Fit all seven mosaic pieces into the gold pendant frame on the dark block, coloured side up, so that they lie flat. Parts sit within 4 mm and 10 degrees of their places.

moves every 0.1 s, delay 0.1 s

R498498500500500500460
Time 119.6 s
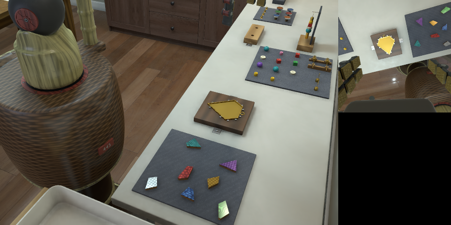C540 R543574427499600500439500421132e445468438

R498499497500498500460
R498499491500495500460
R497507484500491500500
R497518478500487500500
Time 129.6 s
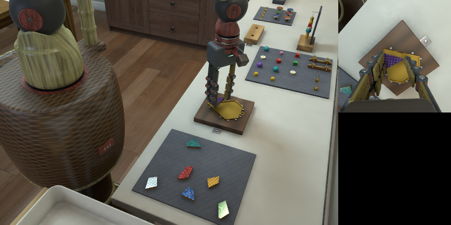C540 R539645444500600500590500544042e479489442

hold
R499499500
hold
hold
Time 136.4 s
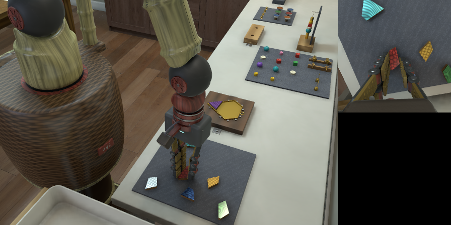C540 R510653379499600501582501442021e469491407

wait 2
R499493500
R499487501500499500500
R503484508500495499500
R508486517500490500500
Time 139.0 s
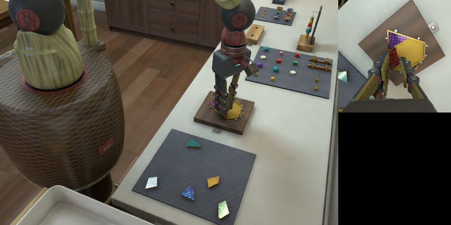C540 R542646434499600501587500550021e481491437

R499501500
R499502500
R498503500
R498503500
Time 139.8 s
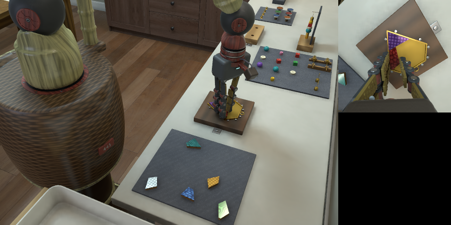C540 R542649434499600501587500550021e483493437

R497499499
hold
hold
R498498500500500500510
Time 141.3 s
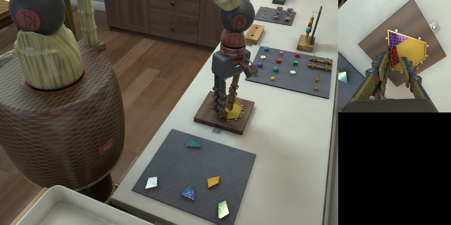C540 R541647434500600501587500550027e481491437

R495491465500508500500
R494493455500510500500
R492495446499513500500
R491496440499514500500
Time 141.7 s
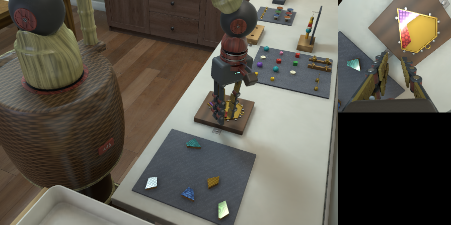C540 R539643419500600501592500539030e478489431

R491497438499514500500
R491499438499514500500
R491500438499515500500
R492501438499515501500
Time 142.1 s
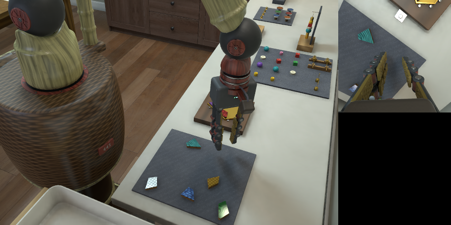C540 R536643397500600501597500522033e476490419

R491502438499514501500
R491503439499514500500
R491504444499513500500
R492505451499511500500
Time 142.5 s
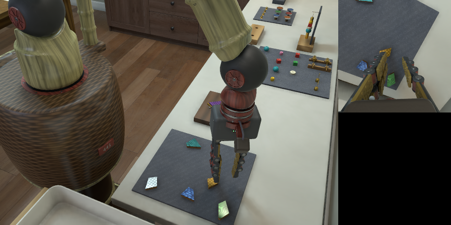C540 R532645369500600502600500499033e476494406

R495505463498509500500
R496504474498506500500
R497504485499504500500
R498503492
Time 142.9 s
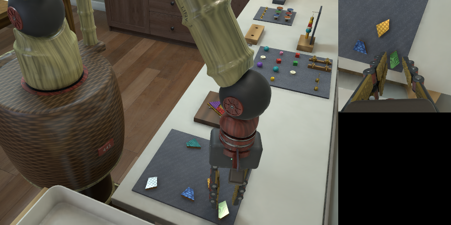C540 R531647354499600501599501488033e476498397

hold
hold
hold
R499499500
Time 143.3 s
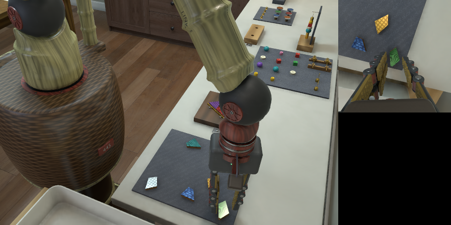C540 R530648353499600501599501487033e476499396

hold
hold
R499499500
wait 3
R499505500
R499511500
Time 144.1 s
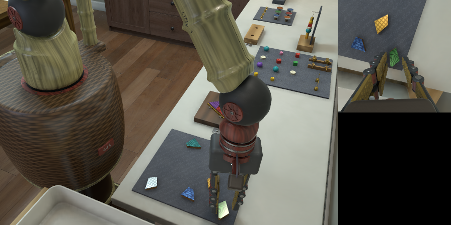C540 R531648353499600501599501487033e476499396

R499511500
R499506500
hold
R498501501
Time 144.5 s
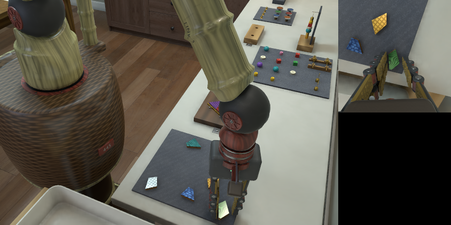C540 R531653353499600501599501487033e478502394

hold
hold
hold
R499498500500500500486
hold
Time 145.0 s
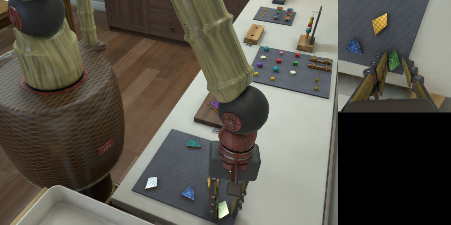C540 R531653353499600501599501487033e478502394

hold
hold
hold
hold
hold
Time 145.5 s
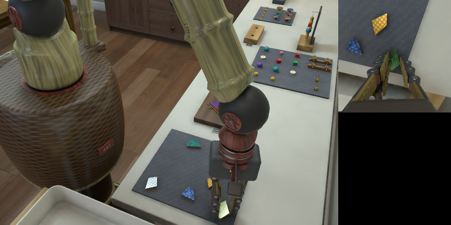C540 R531653353499600501599501487023e479502394

hold
R498498500500500499494
hold
hold
hold
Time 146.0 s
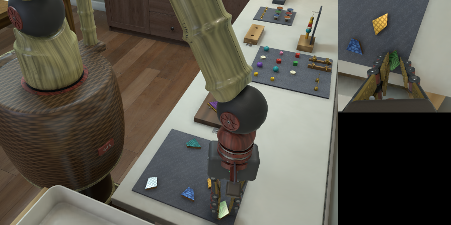C540 R530653353500600501599500487023e478502394

hold
hold
R499499500
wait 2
R499492500
R499486502500502500500
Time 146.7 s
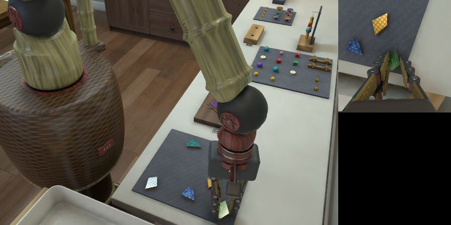C540 R530653353500600501599500487023e478502394

R501484509500508500500
R503487520500515500500
R506490533500525500500
R509491544501533500500
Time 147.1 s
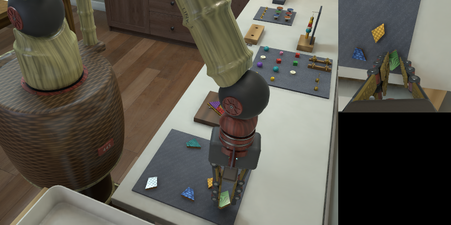C540 R532648358500600500596500473023e477498398

R511492553501540500500
R512493558501545500500
R512494560501547500500
R512495560502547500500
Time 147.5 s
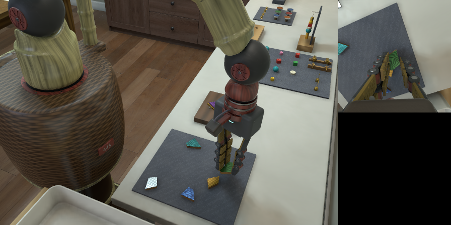C540 R537645380500600500565500424023e478494409

R512496560502547500500
R512497560502547499500
R512498560501547499500
R512498560501547500500
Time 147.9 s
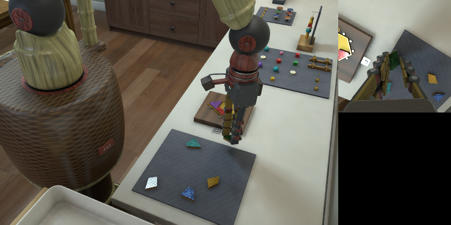C540 R542644402500600500513500401023e480492422

R513498560502547500500
R512499559502547500500
R510501554501543500500
R509502547501537500500
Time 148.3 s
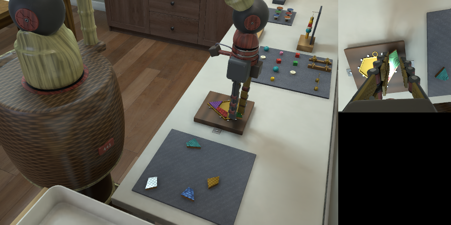C540 R548644429499600500442499419023e483492434

R507503536501528500500
R505502525501520499500
R502502514501512499500
R500502507501507500500
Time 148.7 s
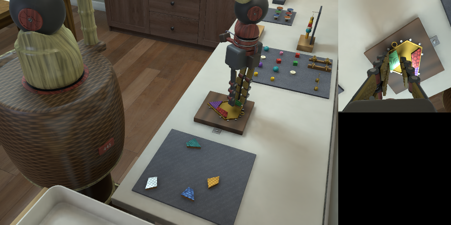C540 R551646443500600500417499445023e485494441

hold
hold
R499499500
Re507498500
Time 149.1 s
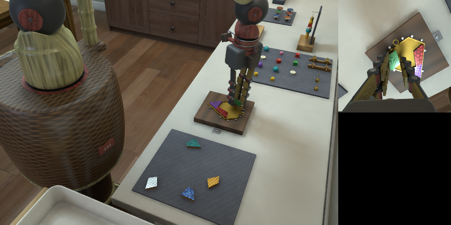C540 R552647444499600500415499448023e486495442

hold
R499498500
hold
R499500500
R499502499
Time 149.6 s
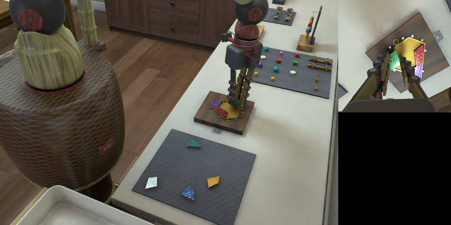C540 R552647444499600500415499448023e487494442

R499503499
hold
R498501500
R498502500
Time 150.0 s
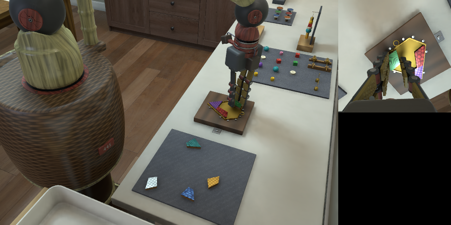C540 R552648444499600500415499448023e488495442

hold
R500500501500500499500
R501499502
R500499502
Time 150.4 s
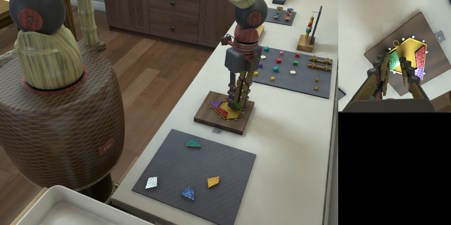C540 R552649444499600500415499448023e488496442

hold
hold
R499498500500500500510
R499498500500500500506
hold
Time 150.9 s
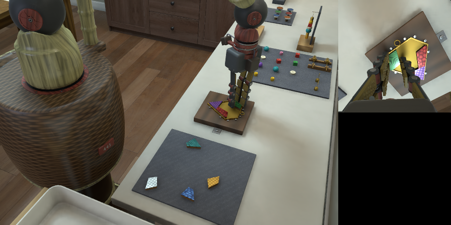C540 R552649444500600500415500448023e489496442

hold
hold
hold
hold
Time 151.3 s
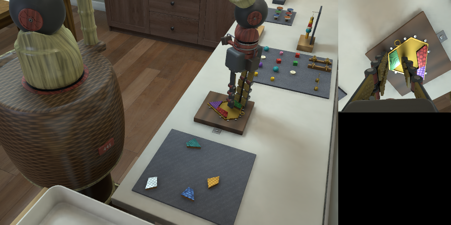C540 R552649444499600500415500448029e489496442

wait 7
R498492500
R498486499500501500500
R496485492500506500500
R492489482500512500504
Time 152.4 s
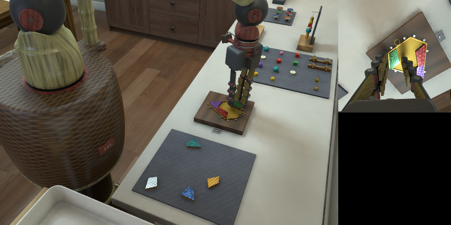C540 R552647444500600500414500448029e487494442

R488491469500519500500
R484492460500525500500
R481495452500530500500
R480496448500534500500
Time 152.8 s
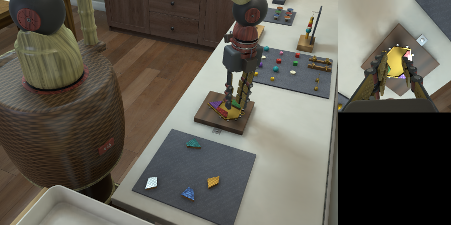C540 R548644433500600501404500471032e483491437

R479498446500535500500
R480498445499535500500
R479499445499535501500
R479500445499535501500
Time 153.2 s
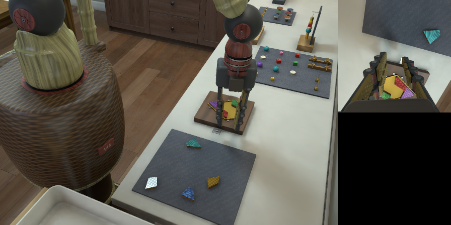C540 R540643412500600501402500519033e478489426

R479502445499535500500
R480503446499535500500
R481504451499532500500
R483505457499528501500
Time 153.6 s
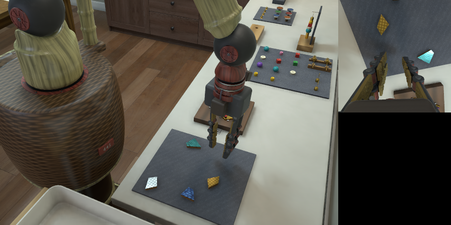C540 R532644389500600501423499564033e475490415

R487505468499521501500
R491504477499515500500
R494504486499509500500
R496504493499505500500
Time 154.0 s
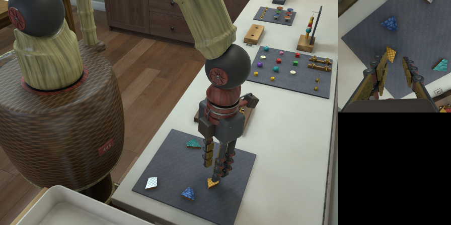C540 R527646376500600502446499584033e474492407

hold
R499499499
hold
hold
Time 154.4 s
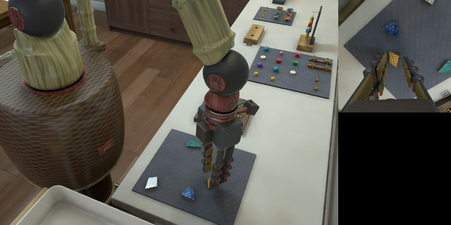C540 R526648373500600501451499587033e474493406

R499505500
R499511500
R498512500
R499507499
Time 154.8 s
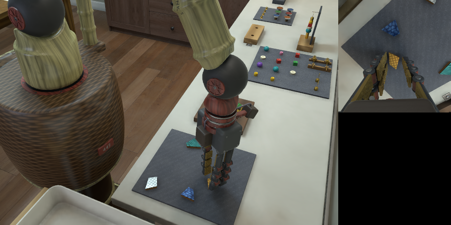C540 R526651373500600501451499587033e475494405

hold
R499500500
R499499500500500500486
hold
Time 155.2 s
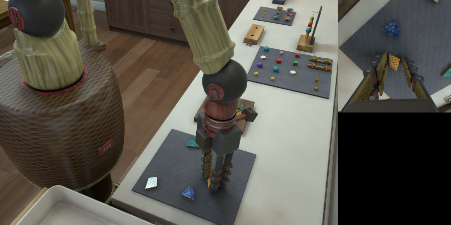C540 R526653373500600501451499587033e476496404

hold
hold
hold
hold
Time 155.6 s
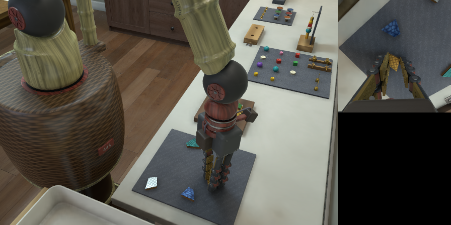C540 R526653373499600501451499587023e477496404

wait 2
R498492500500500500494
R499486501500498500500
R501484507500492499500
R502488515500484500500
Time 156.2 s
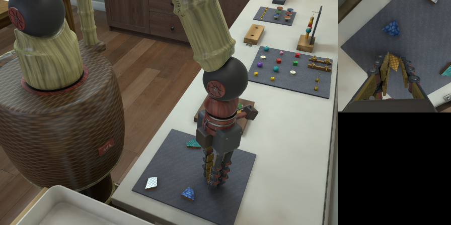C540 R526651373499600500451499587023e475494405

R505491524500475500500
R507492530500467501500
R509493536501460501500
R510493540501455500500
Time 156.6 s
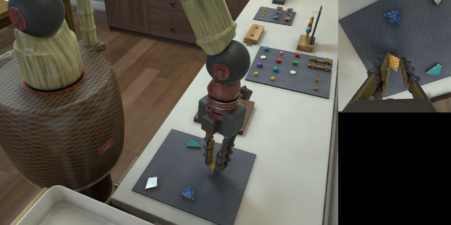C540 R528647382499600500425500566023e475492411

R510494542501453500500
R509494543501453500500
R510495542501453500500
R510496542501454500500
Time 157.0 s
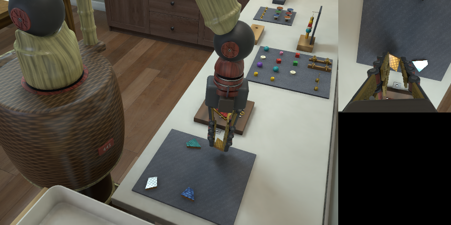C540 R533645399499600500400499507023e476490420

R510497542501454500500
R510497542501453500500
R510497542501453500500
R510498542501453500500
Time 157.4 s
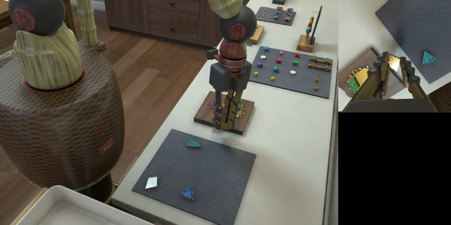C540 R538644416499600499417498444023e478489429

R511499542502453499500
R511500541502454499500
R509501537501458500500
R507502533501464500500
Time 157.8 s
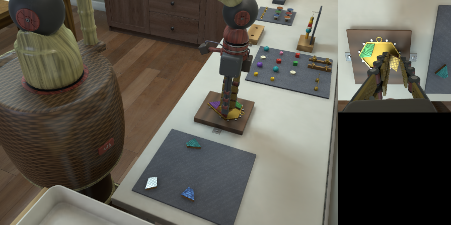C540 R542644431499600500462499407023e480490437

R505502525501472500500
R504502517501480499500
R502502510501488499500
R500502505501494500500
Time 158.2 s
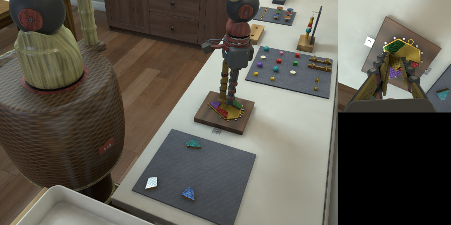C540 R546645445499600500512500401023e483492442

R499500502500498500500
hold
hold
hold
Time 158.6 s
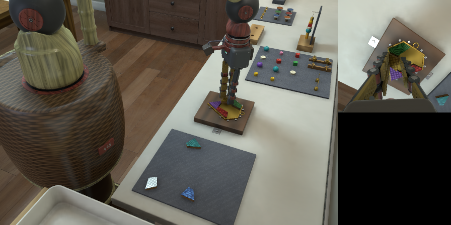C540 R546646446499600500517500402023e483492443

R498499499
R498501499
R498502500
R499503500
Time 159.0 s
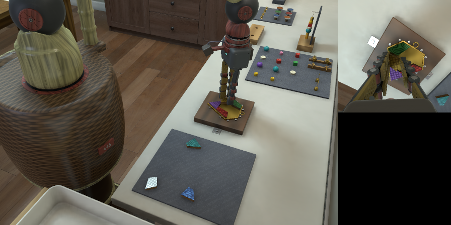C540 R546647446499600500517500401023e484493443

R499502500
hold
R499499500
hold
R500499501
hold
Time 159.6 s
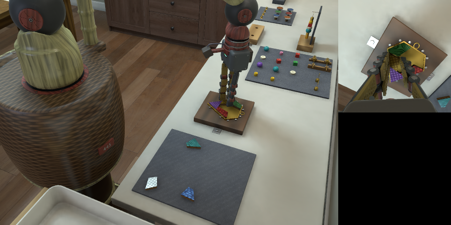C540 R546648446499600500517500401023e485494443

R499498500
hold
hold
hold
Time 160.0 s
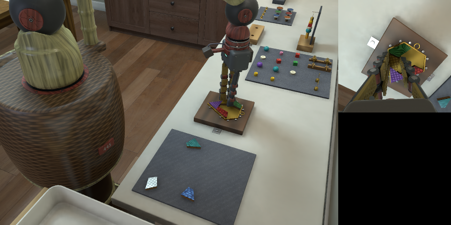C540 R546648446499600500517500401023e485494443

R499498500
hold
hold
R499498500500500500510
R499498500500500500506
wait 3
